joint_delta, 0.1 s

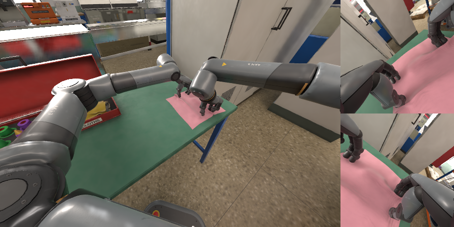R joints 98 45 -88 93 -111 92 -70, 569 -60 17, 1 0 -100, 74 -67 1, 40, tips 16 19 123, 26 75 125, 6 75 124, -13 40 66. L joints 73 52 -66 90 79 -53 12, 686 78 17, 2 -1 -100, -74 67 -2, 42, tips 16 -17 124, 26 -75 124, 6 -75 125, -13 -40 67. Torso joints 461. Base. Head 14 46. Camera 127 19 417, 68 17 -72, 25 -97 0

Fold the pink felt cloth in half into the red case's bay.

R496497500497501496501500t500500500i500500500m500500500r500500500 L497497498493505498494506t500503500i500500501m500502500r500500500
